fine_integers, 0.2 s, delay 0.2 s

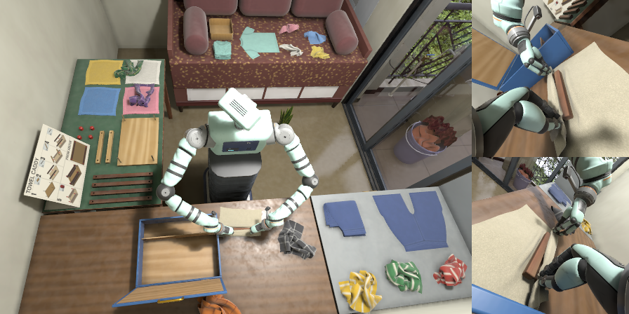R 477 -80 41, 0 0 -100, 26 96 0, 0, tips 13 31 106, 19 40 105, 6 40 106. L 479 73 42, 0 0 -100, -31 95 0, 0, tips 12 -32 105, 18 -41 105, 4 -41 106. Base. Camera 760 -206 1580, -44 13 -89, 10 99 9
47657,-8020,4087,4190,31115,42,0,1336,3073,10553,1919,4023,10495,644,3955,10584,47934,7307,4191,4920,-31017,48,0,1191,-3201,10539,1822,-4140,10530,378,-4064,10559,0,0,0

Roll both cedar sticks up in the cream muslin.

46917,-8025,3148,4184,31133,18,12,1434,5143,9769,1590,2831,9924,426,3289,10243,47130,7311,3155,4910,-31011,37,0,1411,-5305,9678,1616,-2871,9957,413,-3354,10167,-2,14,0
